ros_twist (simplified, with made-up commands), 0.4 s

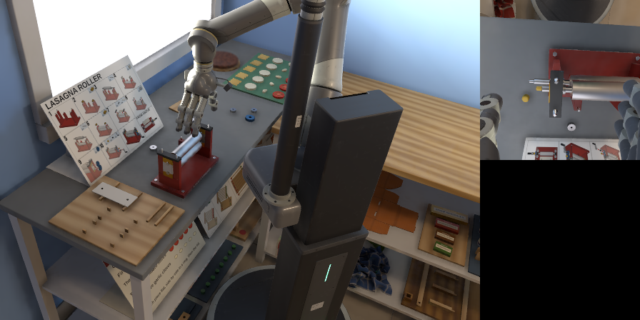R 391 225 1042, -2 2 -100, -65 76 3, 152, tips 0 -90 177, 30 90 178, 0 90 178, -30 91 178. Base. Camera -822 657 1870, 71 -35 -62, -38 -92 8

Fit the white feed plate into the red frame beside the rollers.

twist: {linear: {x: -0.039, y: 0.101, z: 0.042}, angular: {x: 0.00, y: -0.02, z: 0.39}}
gripper: {position: 0.152}
thumb: {thumb_x: 0.000, thumb_y: 0.009, thumb_z: -0.001}
index: {index_x: 0.000, index_y: -0.011, index_z: 0.001}
middle: {middle_x: 0.000, middle_y: -0.009, middle_z: 0.001}
ring: {ring_x: 0.000, ring_y: -0.010, ring_z: 0.001}
cmd_vel: {linear: {x: 0.000, y: 0.000}, angular: {z: 0.000}}
